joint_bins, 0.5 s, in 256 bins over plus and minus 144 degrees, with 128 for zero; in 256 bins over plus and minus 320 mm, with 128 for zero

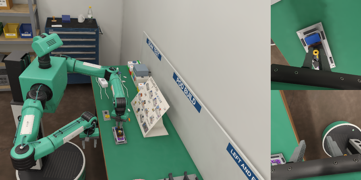R joints 76 80 -78 133 87 -90 -51, 402 -362 113, 1 0 -100, -97 -24 -1, 55. L joints 82 2 -89 80 -99 89 151, 568 -113 65, 1 1 -100, 96 -29 0, 15. Torso joints 577. Base. Camera 587 -1340 1167, 5 84 -54, 100 1 10

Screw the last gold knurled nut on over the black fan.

128 128 128 128 128 128 128 128 128 128 128 128 128 128 128 26 128 128 128 128
